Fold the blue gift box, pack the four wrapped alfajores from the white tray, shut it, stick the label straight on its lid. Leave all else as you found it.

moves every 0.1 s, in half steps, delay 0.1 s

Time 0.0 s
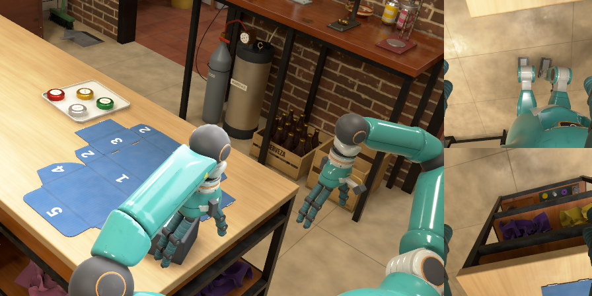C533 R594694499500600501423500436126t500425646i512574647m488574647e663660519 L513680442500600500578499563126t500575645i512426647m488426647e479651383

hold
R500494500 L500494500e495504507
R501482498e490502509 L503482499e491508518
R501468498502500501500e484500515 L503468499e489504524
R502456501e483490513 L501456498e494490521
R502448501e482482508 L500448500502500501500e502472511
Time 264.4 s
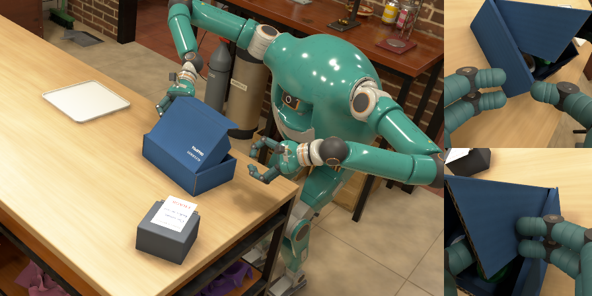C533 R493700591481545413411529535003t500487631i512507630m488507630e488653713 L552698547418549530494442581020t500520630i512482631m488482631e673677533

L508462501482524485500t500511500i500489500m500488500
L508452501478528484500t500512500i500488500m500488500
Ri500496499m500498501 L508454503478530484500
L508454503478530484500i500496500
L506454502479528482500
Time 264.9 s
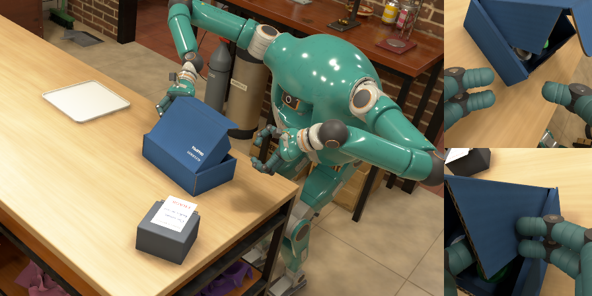C533 R493700591481545413411529535003t500487631i512507630m488507630e488653713 L554689548431562536505454589043t500531630i512471631m488471631e665675530

L502456505479528482500
L498460510478528484500
L491464512476528483500
L486466514476528483500
L477472522479528482500
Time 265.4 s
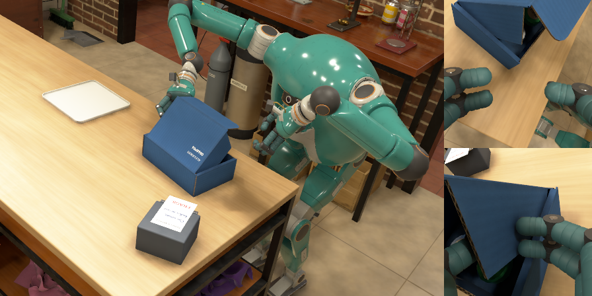C533 R493700591481545413411529535003t500487631i512507630m488507630e488653713 L554677550454581537525472593045t500532630i512470631m488470631e642668527

L470478525479528482500
L461482531478528484500e405462515
L455484535478528484500e414448520
L451488535478528484500e419440530
L450490537478528484500e419436537
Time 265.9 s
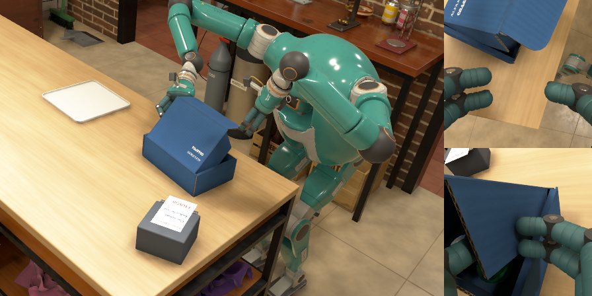C533 R493700591481545413411529535003t500487631i512507630m488507631e488653713 L546672557477593529545484588045t500532630i512470631m488470631e618657532

L448490539478528486500e420436544
L447494540478528486500e424436551
L441502545478528484500e422434563
L433516550478526484500e420440575
L425534556481522487500e420458580
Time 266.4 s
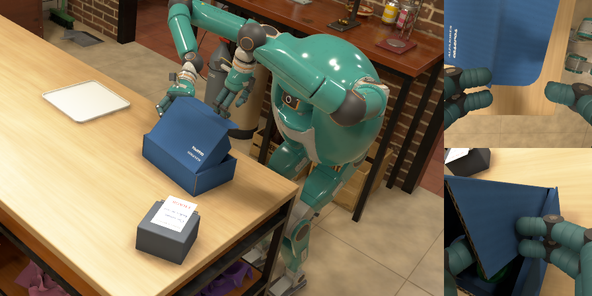C533 R493700591481545413411529535003t500487631i512507630m488507631e488653713 L531671568498599513565491575045t500532630i512470631m488470631e597640548

L429546555484518490500e424486575
L455532535491510497500
L485512512
L498500499
L501500498500500500500
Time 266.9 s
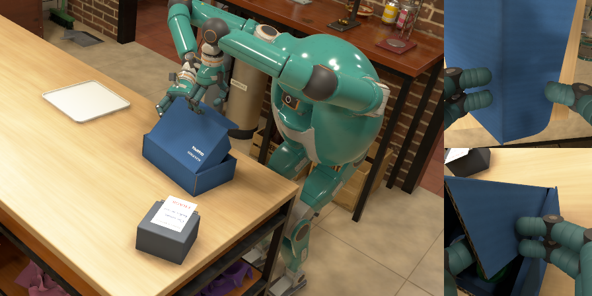C533 R493700591481545413411529535003t500487631i512507630m488507631e488653713 L519678577505600504572494569045t500532630i512470631m488470631e586638558

hold
hold
hold
hold
Re498510506
Re496528505
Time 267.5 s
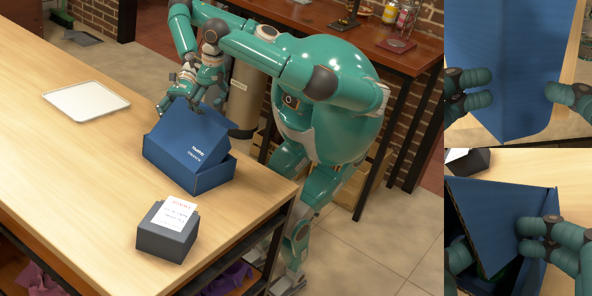C533 R493700591481545413411529535003t500487631i512507630m488507631e488653713 L519678577505600504572494569045t500532630i512470631m488470631e586638558

Re495538507
Re496536511
Re495538509
Re497542508 Le500498500
Re499542504
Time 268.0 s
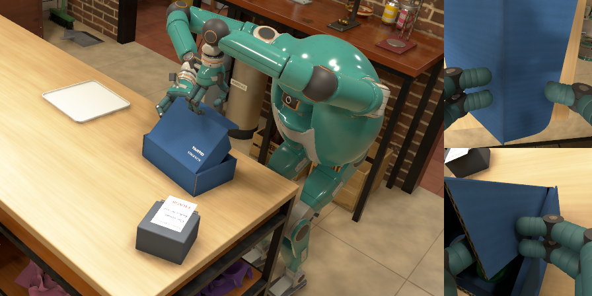C533 R493700591481545413411529535003t500487631i512507630m488507631e487663715 L519677577505600504572494569045t500532630i512470631m488470631e586638558

R500504500500498500500e499544502 L500504500
Re500546506
R503502499e501550504
Re502554501
Re503554499
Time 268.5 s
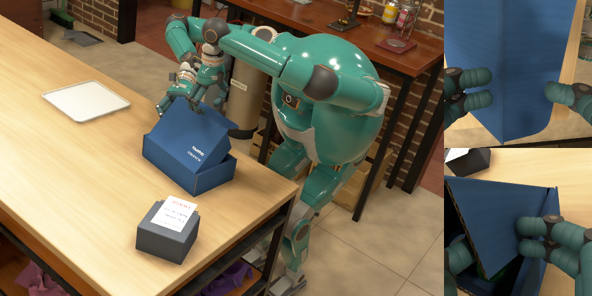C533 R493700591481545413411529534003t500487631i512507630m488507631e487676716 L519678577505600504572494569045t500532630i512470631m488470631e586638558

Re504556499
Rt500505496i500497499m500499500e506548496 L498508499
Rt500501500i500499500m500499500 L496530501502500501500
Rt500499500i500501500m500501500 L497542501499500502500
Rt500497499i500503500m500503500 L503530503495500507500
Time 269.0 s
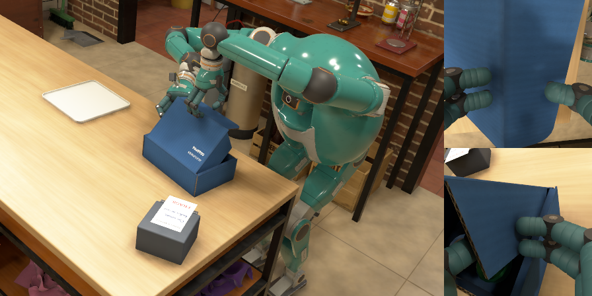C533 R493700591481545413411529534004t500486632i512507630m488508631e488685715 L519683577504600504572494569045t500532630i512470631m488470631e586641557

R501500498500500500500t500496499i500505500m500505500 L506514506492500510500
Rt500494499i500509500m500509500 Li500501500m500501500
R505500504499494497500i500509500m500509499 Lt500498500i500503499m500503499
R517502512498482493500t500498499i500507500
R524502521498476489500m500503500
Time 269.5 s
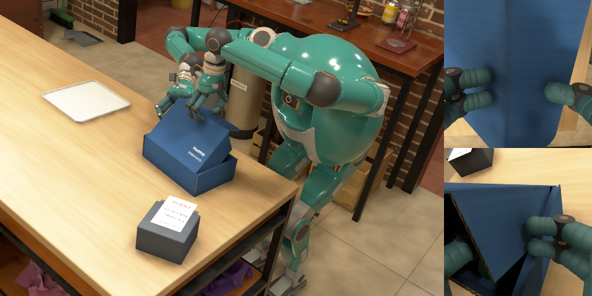C533 R494701591485545412410531531020t500480630i512516630m488517630e488684716 L519685577500600500572500569045t500532630i512470630m488470630e588640555

R527502527495474483500 Lt500497499i500505500m500505500
R527500531497474480500
R524498539497476478500 Li500503500
R508494550499482478500e518478551 Li500502500
R476492560507490479500e520494550 Li500501500m500501500
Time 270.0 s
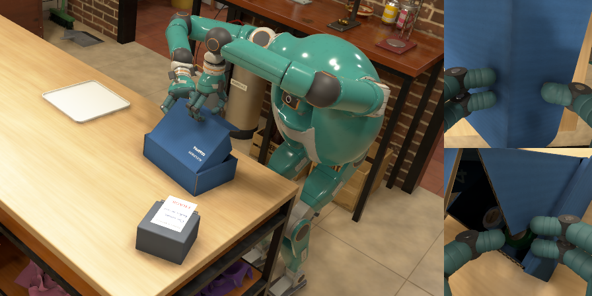C533 R501700602514542410412547509022t500480630i512518630m488519631e492674730 L519685577500600500573500569038t500529629i512474630m488473630e588641555

R455488565514494479500e521490548 Lt500501500
R446484566516496480500
R440482548519500483500 Lt500502500i500497500m500497500
R436484513526504486500 Lt500502500i500495500m500495500
R431484479534508489500
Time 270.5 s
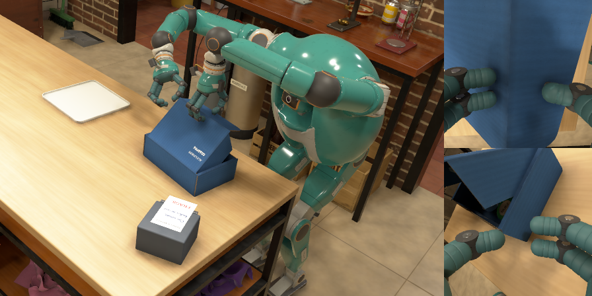C533 R486697615522554419421559517022t500480630i512518630m488519631e494671735 L519685578500600500573500569042t500530629i512472630m488472630e588641555

R428490459536510490500 Lt500502501m500498500
R431496443535510491500 Li500499500
R440510425532508493500
R445520410528508493500
R453526402524508494500
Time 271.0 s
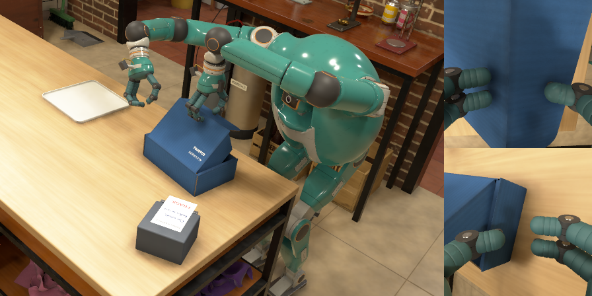C533 R471697601523572435428558539022t500480630i512518630m488519631e486674710 L519685577500600500572500569046t500532629i512469630m488469630e588641555

R461528401521508495500
R474528401520506497500
R493528402516504497500
R524526404511504500500 Lt500499500
R548524409
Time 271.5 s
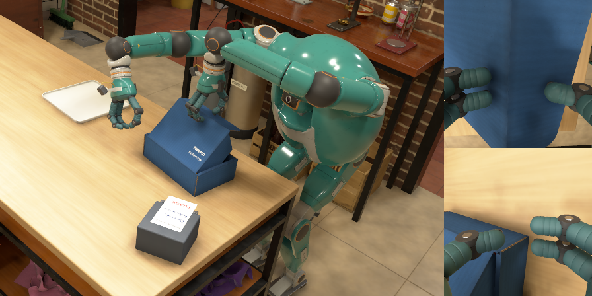C533 R466705573525582449433553552022t500480630i512518630m488519631e492671665 L519685577500600500572500569046t500532630i512469630m488469630e588641555

R564520417501502503500
R573520422
R577520428
R576518438
R564516459
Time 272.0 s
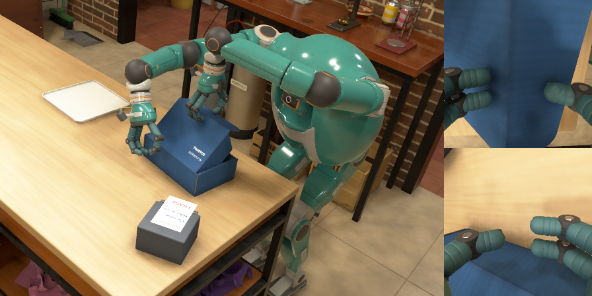C533 R485710553523583449433551553022t500480630i512518630m488519631e499673652 L519685577500600500572500569045t500532630i512469630m488469630e588641555

R548514479
R524510494
hold
hold
hold
hold
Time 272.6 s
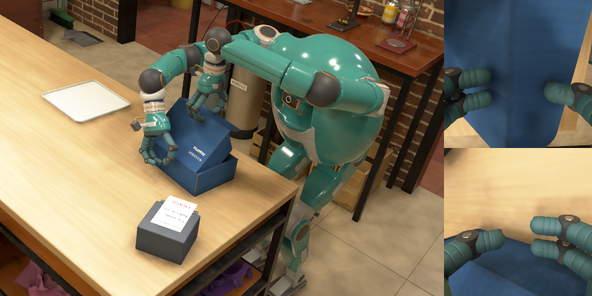C533 R492712550523583449433551553022t500480630i512518630m488519631e500674651 L519685577500600500573500569045t500532629i512469630m488469630e588641555

R500500500
hold
R498500499
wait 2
R508500507501500498500 L505508504492500510500
R515500512 L509516510485500518500
R511500510 L508518507482500519500
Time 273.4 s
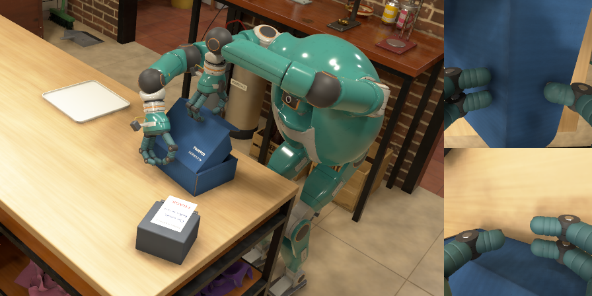C533 R492712550524583449433552553022t500480630i512518630m488519631e499675652 L519686578497600498572503569045t500531629i512469630m488469630e589640554

L503516503483500517500
L500516500484498515500
L498518499483500517500
L497522497482500519500t500501501
L496526494482500519500
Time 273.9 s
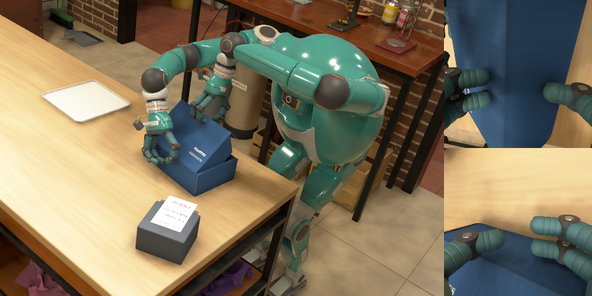C533 R494712552524583449433552553022t500480630i512518630m488519631e498675654 L520690578481596482570526567045t500531629i512469630m488469630e594639550

L492526493487500512500
L492522493493500508500
L494520494495500507500e501502498
L497520497494500506500t500500501
L502522501490500509500
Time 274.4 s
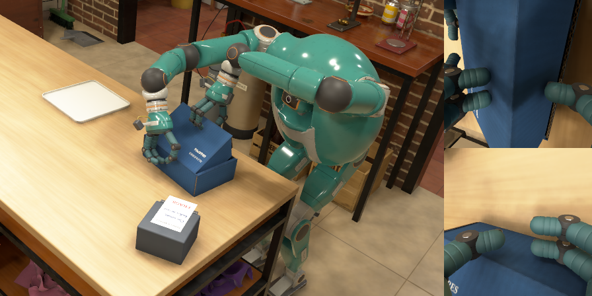C533 R494711552524583449433552553022t500480630i512518630m488519631e498675654 L518696577469591471565542563046t500532630i512469630m488469630e595640549

L505526504486500514500
L505524504486500516500t500499501
Rm500499500 L505522504486500514500m500501501
L504520501490500511500
L504514501490500509500i500501500m500502500
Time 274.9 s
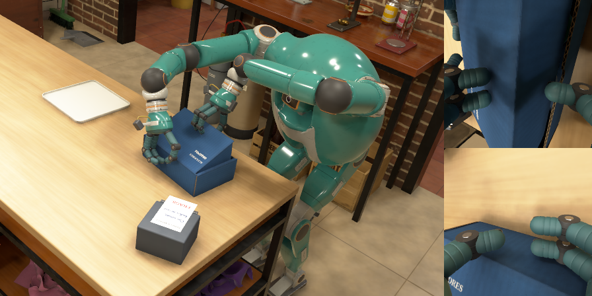C533 R494712552524583449433552553022t500480630i512518630m488519631e498675654 L519700578460583462560556557047t500532630i512469630m488469631e594641549

L502508501
Lt500498500
hold
Lm500503499
L498502499503500499500
L495504502510500489500
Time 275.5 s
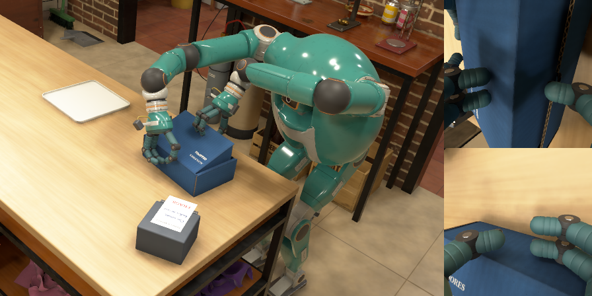C533 R494712552524583449433552553021t500480630i512518630m488518631e498675654 L520702578456580459558560555047t500532631i512469630m488468631e594642549

L491506507521500478500
L494508511527500473500m500503499
Rm500501500 L500510511527500472500
L508516513527500472500
R495496502 L512520515527500472500t500500499m500503500
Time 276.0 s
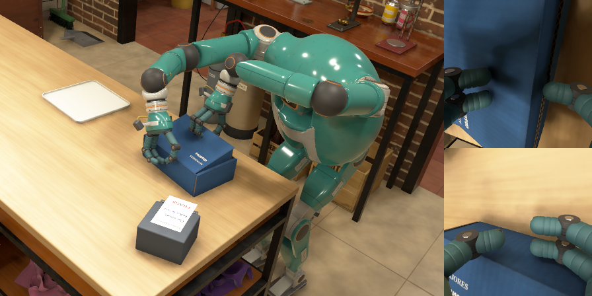C533 R494712551524583449433552553021t500480630i512518630m488518631e498675654 L519704580474593475567536565044t500531631i512469630m488469630e593644549

R474472512 L510526512527500473500t500501499
R454446526 L511526510523500477500
R448434543 L518492504514502486500
R455434554 L526454499i500501501m500500501
R457434559 L529430496500500500500m500498501e525458494
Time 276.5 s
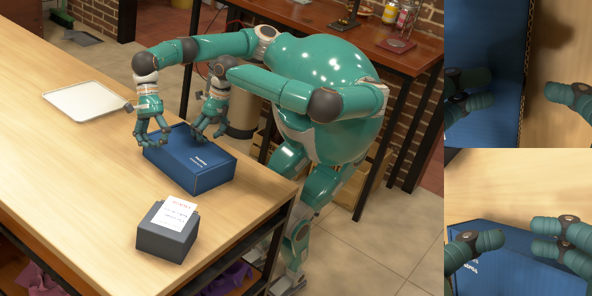C533 R483699560524583449433552554022t500480630i512518630m488519631e495668659 L524704583492599493572511568044t500532630i512470631m488472630e592647548

R461440556 L527434495e525460496
R474462535 L517458495i500500499m500498500
R491486512503500499500
hold
Li500499500
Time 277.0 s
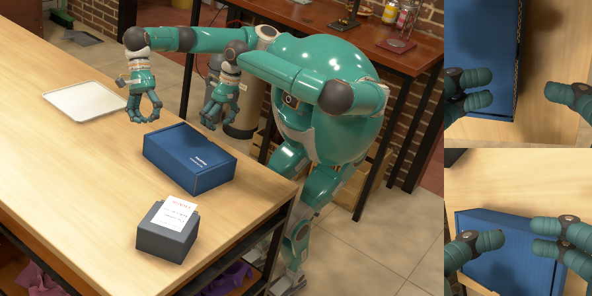C533 R478690568524583450434552554022t500480630i512518630m488519631e493664663 L528695582492599493572511569045t500532630i512470630m488470631e596641547

hold
hold
L499500502
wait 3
R509492510490508498500t500492500i500509500m500508500 L490496462489492507500t500493500i500505500m500505500
R518484519482518498500t500485503i500517505m500517505 L480492425476484515500
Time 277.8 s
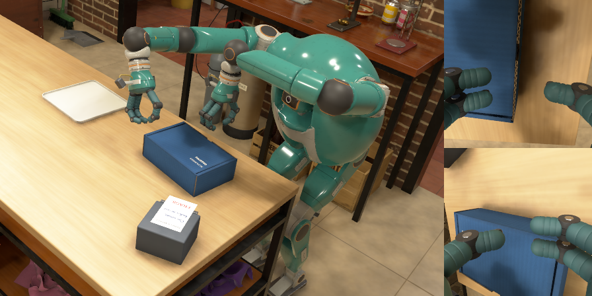C533 R479690568523582447435553554025t500478630i512520630m488521631e491665666 L528694579490599490570514570043t500530630i512470630m488470631e596641547

R520482526478520496500t500483509i500524516m500523516 L475488410470482519500m500505500
R523480523479520494500t500479515i500519514m500519514 L475488410470482519500i500505501m500505500
R523482523479520494500 L476488408470482519500t500498500i500505501m500505500
R522480523479520494500i500506502m500506502e487504570 L475488410470482519500i500504500
R522482523479520494500i500504501 L474490412470482519500t500498500
